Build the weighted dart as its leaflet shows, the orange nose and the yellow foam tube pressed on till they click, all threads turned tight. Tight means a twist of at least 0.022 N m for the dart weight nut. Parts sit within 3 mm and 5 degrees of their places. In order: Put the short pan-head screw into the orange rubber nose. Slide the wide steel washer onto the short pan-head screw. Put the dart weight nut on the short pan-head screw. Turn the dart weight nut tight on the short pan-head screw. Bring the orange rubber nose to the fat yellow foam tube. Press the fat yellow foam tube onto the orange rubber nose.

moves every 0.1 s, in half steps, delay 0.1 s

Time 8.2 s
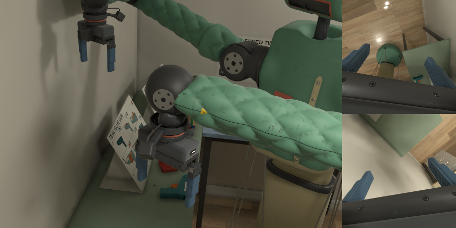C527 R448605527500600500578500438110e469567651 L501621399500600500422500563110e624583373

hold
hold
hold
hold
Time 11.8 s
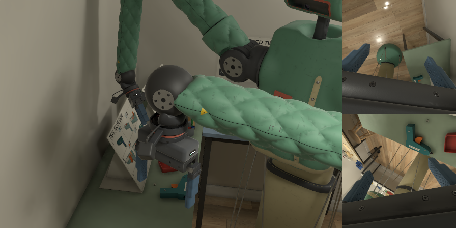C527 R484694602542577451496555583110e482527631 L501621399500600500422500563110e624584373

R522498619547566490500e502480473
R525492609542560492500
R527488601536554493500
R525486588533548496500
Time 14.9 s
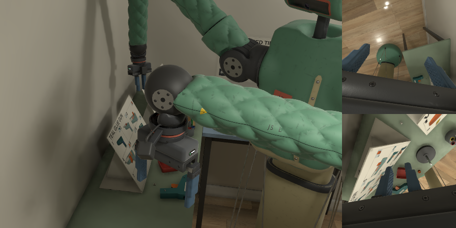C527 R473694684509599486579501561024e482528632 L501621399500600500422500563110e624584373

R449544572501506514500e492558558
R459554559500506516500
R466560552498506515500
R471566543496504514500
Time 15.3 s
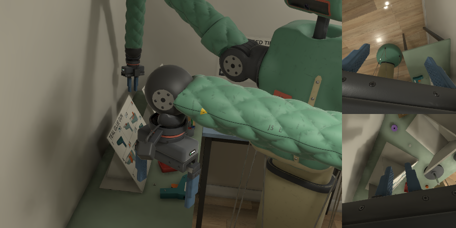C527 R461704699499599485581510557024e481539645 L501621399500600500422500563110e624584373

R476568534497504512500
R483570522497504510500
R490566513494504506500
R499562502491502499500
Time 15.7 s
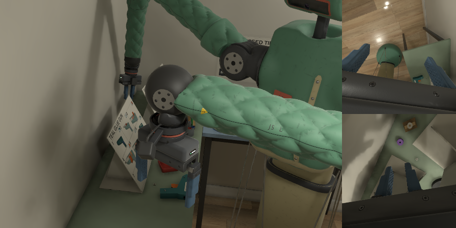C527 R456720706491598482582517555024e482553657 L501621399500600500422500563110e624584373

R507562495491502495500
R516562488492504491500
R522560482491502488500
R532560477491496483500
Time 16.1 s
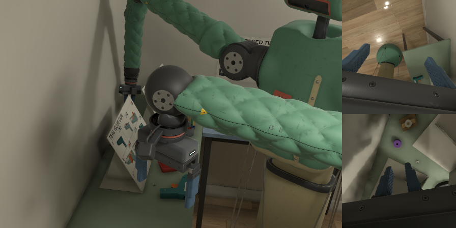C527 R457734704496597475584517551024e478567661 L501621399500600500422500563110e624584373

R545560470490490478500
R552560465491480476500
R553556464491472476500
R553556464491470476500
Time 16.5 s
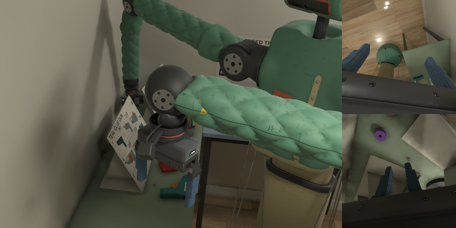C527 R466747698514594469580507560024e472581660 L501621399500600500422500563110e624584373

R550552469491472479500
R540544475492478482500
R528534484494484487500
R516516493497492494500
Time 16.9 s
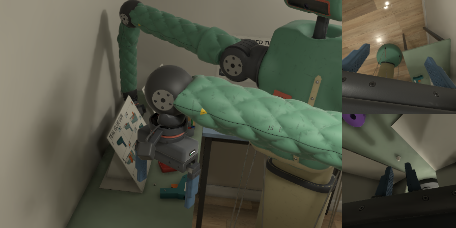C527 R475758691534588468568500573024e468593660 L501621399500600500422500563110e624584373

hold
hold
hold
hold
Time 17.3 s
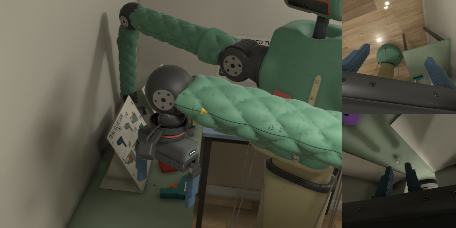C527 R476760691536587468566500575024e468596660 L501621399500600500422500563110e624584373

hold
hold
R501510498
R503522495
R506522494
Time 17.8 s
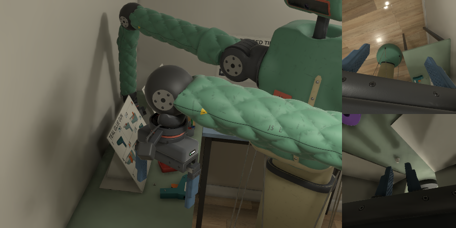C527 R476761691536587468566500575024e468597660 L501621399500600500422500563110e624584373

R506514497
R506508497
R505500499
hold
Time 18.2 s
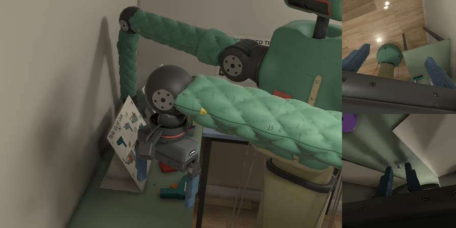C527 R477765690536587468566500575024e468600660 L501621399500600500422500563110e624584373

hold
hold
R502496501500500500476
hold
hold
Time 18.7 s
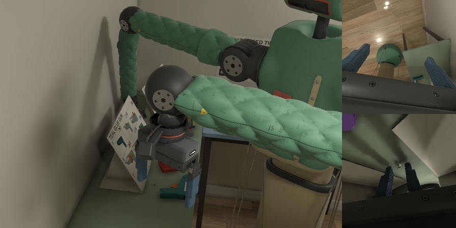C527 R477765690536587468566500575024e468600660 L501621399500600500422500563110e624584373

R503496502
hold
hold
R503494499
